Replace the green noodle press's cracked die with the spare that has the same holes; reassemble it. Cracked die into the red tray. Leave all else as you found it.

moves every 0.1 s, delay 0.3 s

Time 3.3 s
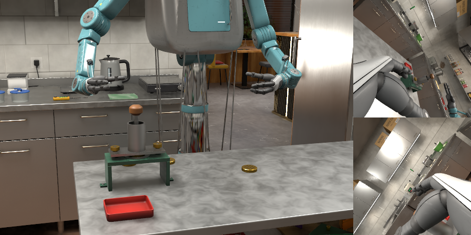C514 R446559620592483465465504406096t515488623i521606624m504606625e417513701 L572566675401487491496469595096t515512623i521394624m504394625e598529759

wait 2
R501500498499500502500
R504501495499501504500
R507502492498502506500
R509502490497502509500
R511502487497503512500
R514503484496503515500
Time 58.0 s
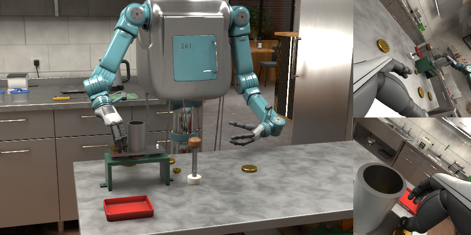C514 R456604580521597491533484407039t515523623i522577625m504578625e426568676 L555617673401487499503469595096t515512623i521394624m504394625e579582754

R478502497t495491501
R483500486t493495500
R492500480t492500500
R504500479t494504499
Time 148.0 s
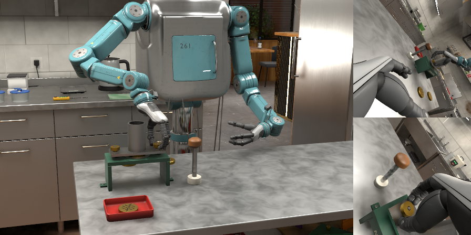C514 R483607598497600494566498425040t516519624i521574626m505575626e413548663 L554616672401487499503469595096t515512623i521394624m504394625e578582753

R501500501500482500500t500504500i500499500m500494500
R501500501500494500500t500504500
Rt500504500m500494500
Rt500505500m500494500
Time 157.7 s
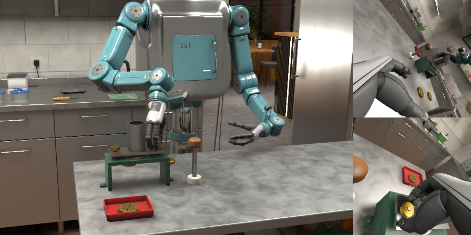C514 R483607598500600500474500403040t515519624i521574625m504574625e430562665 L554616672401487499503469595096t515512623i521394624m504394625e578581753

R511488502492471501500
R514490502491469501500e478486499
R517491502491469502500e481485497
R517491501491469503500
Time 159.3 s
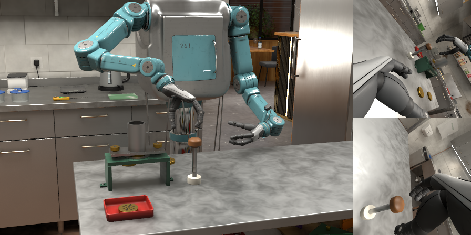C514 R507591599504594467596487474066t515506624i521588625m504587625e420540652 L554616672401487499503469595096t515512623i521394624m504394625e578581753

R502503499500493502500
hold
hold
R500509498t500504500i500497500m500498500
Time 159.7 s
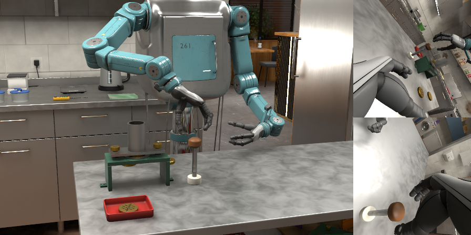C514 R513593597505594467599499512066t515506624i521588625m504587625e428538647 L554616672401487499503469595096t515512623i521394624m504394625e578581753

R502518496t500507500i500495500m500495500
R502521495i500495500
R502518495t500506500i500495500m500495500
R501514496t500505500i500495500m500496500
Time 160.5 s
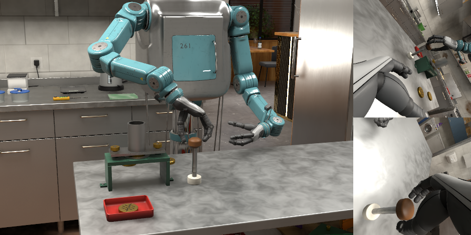C514 R514602595505594467599499514052t515514624i521581625m504581625e433542648 L554616672401487499503469595096t515512623i521394624m504394625e578581753

Ri499500500m500496500
Rt500504500i500501500m500496500
Rt500504500i500502500m500496500
Rm500496500
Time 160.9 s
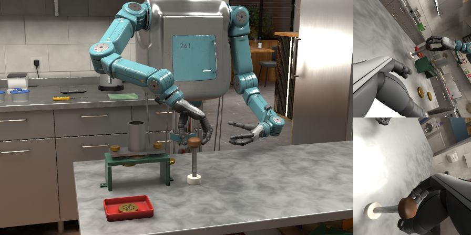C514 R514604595504594467599500514043t515518624i521575625m504576625e434542648 L554616672401487499503469595096t515512623i521394624m504394625e578581753

Rt500499500m500501500
Rt501508498i500493499m500498499
Rt502518496i500487498m500495499
Rt502525493i499483496m500492498
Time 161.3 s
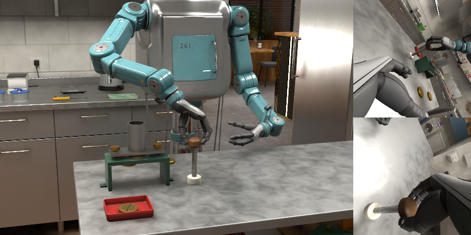C514 R514604595504594467599500514039t515521624i521577625m504573625e434542648 L554616672401487499503469595096t515512623i521394624m504394625e578581753

Rt502521495i499486497
Rt501516497i499488498m500494499
hold
Ri500488498
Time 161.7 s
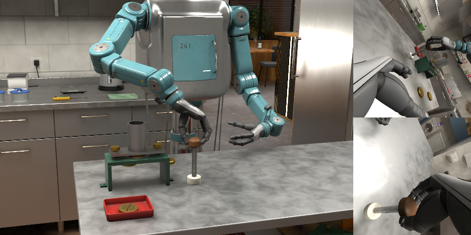C514 R514604595504594467599500514035t515523624i521575625m504572625e434542648 L554616672401487499503469595096t515512623i521394624m504394625e578581753

Rt501517496
hold
R500498500
R500486500
R499471500
R495457499500502499500t501519495i499487497m501494498
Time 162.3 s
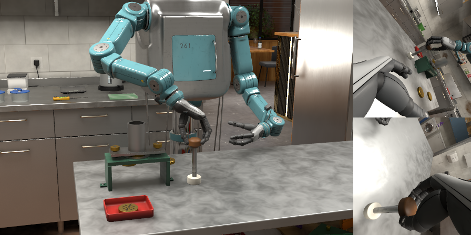C514 R514604595504594467599500514035t515523624i521575625m504571625e434542648 L554616672401487499503469595096t515512623i521394624m504394625e578581753

R490450500500503500500t501518496e482476496
R484449500500504500500t501521494i499486497e479474497
R481451500500504500500t502523493i499484496m500492497
R477453500500504500500t502525492
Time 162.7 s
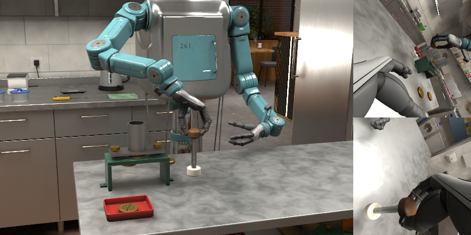C514 R513594595504594467599500513035t515523624i521575625m504571625e430538647 L554616672401487499503469595096t515512623i521394624m504394625e578581753

R475453499500504500500t502524493
R472455499501504500500
R469457499501504500500
R466460500500503500500
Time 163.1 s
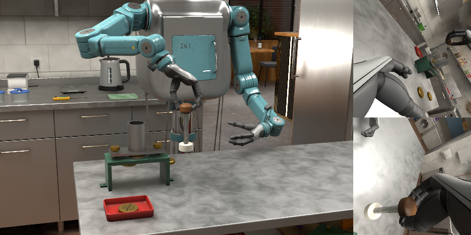C514 R505573595502594466600500507034t515523624i521574625m504571625e421528647 L554616672401487499503469595096t515512623i521394624m504394625e578582753

R463464500500503500500
R459468499500504500500
R457474499500504500500
R456486499500504501500
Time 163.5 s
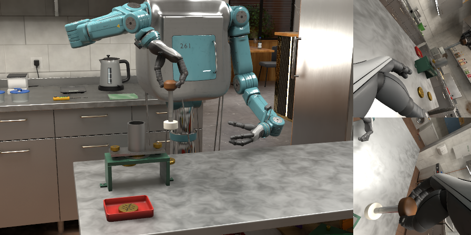C514 R494557594500594466600500502034t515523624i521574625m504571625e412520650 L554616672401487499503469595096t515512623i521394624m504394625e578582753

R458499499500503501500
R471512499500503500500
R486519500
R497514501
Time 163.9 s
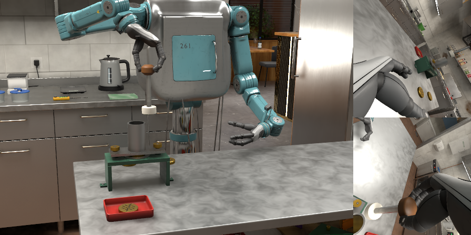C514 R474544594498594466600500496034t515523624i521574625m504571625e402515657 L554616672401487499503469595096t515512623i521394624m504394625e578582753

R500505500
hold
hold
R501500501501500501500
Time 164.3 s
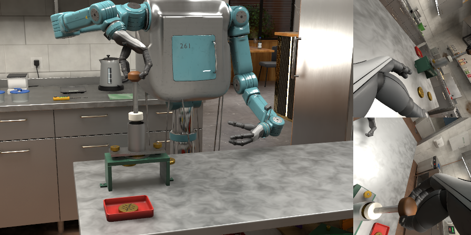C514 R466550594498594466600500493034t515523624i521574625m504571625e397515662 L554616672401487499503469595096t515512623i521394624m504394625e578582753

R502501501502500501500
R501504501
R500507500
R500511500
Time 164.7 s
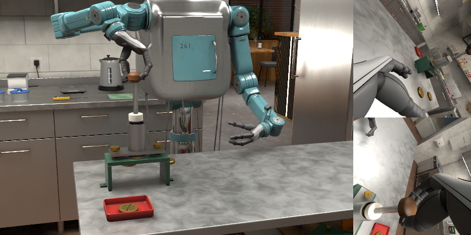C514 R466550594497594466600500493034t515523624i521574625m504571625e397515662 L554616672401487499503469595096t515512623i521394624m504394625e578582753

R500515500t501524493e499499501
R500522501
R499528501
R499533500
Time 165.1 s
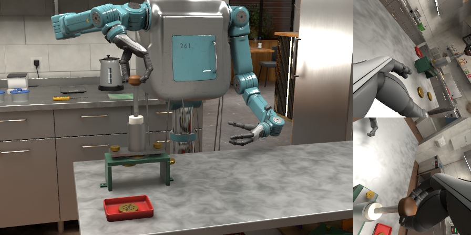C514 R466553594497595468600501493034t515523624i521574625m504571625e398516661 L554616672401487499503469595096t515512623i521394624m504394625e578582753

R499535500
R500533500
R500530501
R499524501
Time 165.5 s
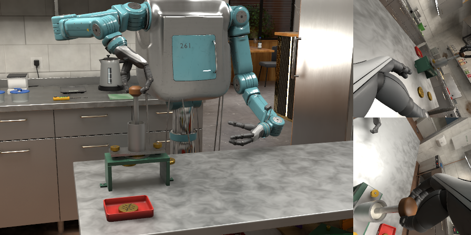C514 R466563594497595468600501493034t514523624i520574625m504571625e397517662 L554616673401487499503469595096t515512623i521394624m504394625e578581753

R499517500
R500510500
hold
hold
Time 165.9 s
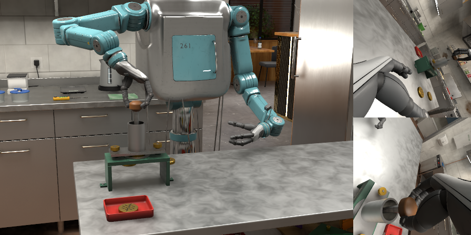C514 R466575594497595468600501493034t514523624i520574625m504571625e398520662 L554616673401487499503469595096t515512623i521394624m504394625e578581753

hold
R500502500t501512497i500492499m501496499
R500503500t500499500i500499500m500499500
Ri500501500m500501500
Rt500499500i500502500m500502500
R499502500t500499500i500502500m500503500
Rt500498500i500503500m500503500
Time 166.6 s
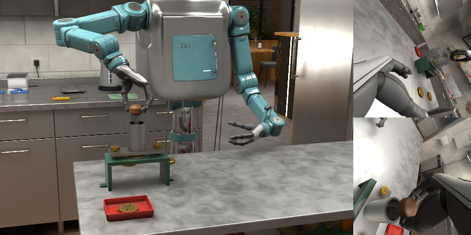C514 R467577594497595468600501493037t514522624i521575625m504572625e398521662 L554616673401487499503469595096t515512623i521394624m504394625e578581753

Rt501490500i500509500m500509500
Rt501491500i500509500
Ri500505500m501505500
Rt501499500i500498500m501500500
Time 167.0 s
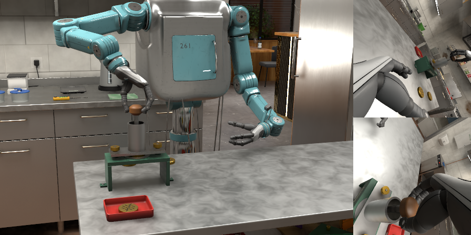C514 R466578594497595468600501493042t514520624i521578625m503575625e398521662 L554616672401487499503469595096t515512623i521394624m504394625e578581753

R500491503t501495500i500502500m500504500
R501478507t500490500i500508500m500510500
R499468514500500499500t500484500i501515500m500516500
R494465522500499497500t500482499i500514500m500518500
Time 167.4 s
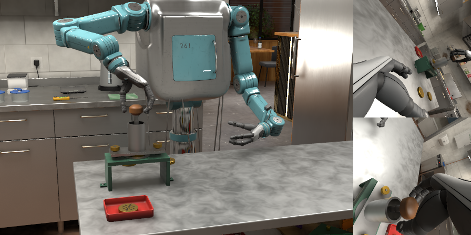C514 R466577594497595468600501493055t515512624i521584625m504581625e398521662 L554616672401487499503469595096t515512623i521394624m504394625e578581753

R488466530501499496500t500486499i500510500m500514500
R483469537501499497500i500507499
R480474541
R478479543500500501500
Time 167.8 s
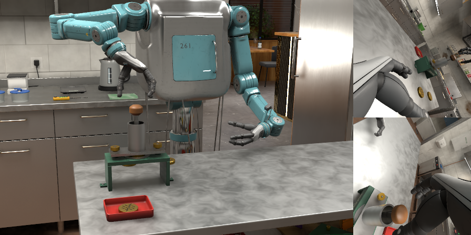C514 R465564602499595468600499494089t515495624i521599625m504599625e394516666 L554616672401487499503469595096t515512623i521394624m504394625e578581753

R481489535500501503500
R485501523500501503500
R491506511501501502500
R496504504501500501500
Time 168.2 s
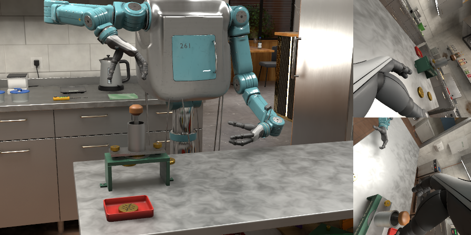C514 R456554619500595467600498494096t515490623i521604625m504604625e384503682 L554616672401487499503469595096t515512623i521394624m504394625e578581753

hold
hold
hold
hold
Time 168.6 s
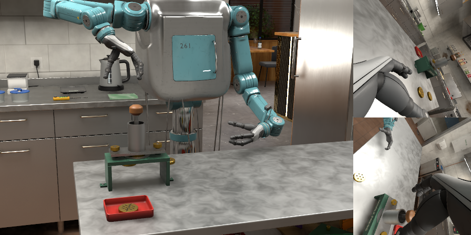C514 R453555623497595468600501493096t515490623i521604624m504604625e382498689 L554616672401487499503469595096t515512623i521394624m504394625e578581753

hold
hold
hold
hold
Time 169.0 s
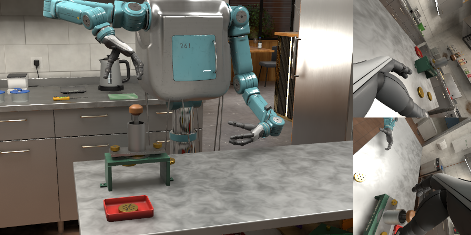C514 R453555623497595468600501493096t515490623i521604624m504604625e382498689 L554616672401487499503469595096t515512623i521394624m504394625e578581753

hold
hold
hold
hold
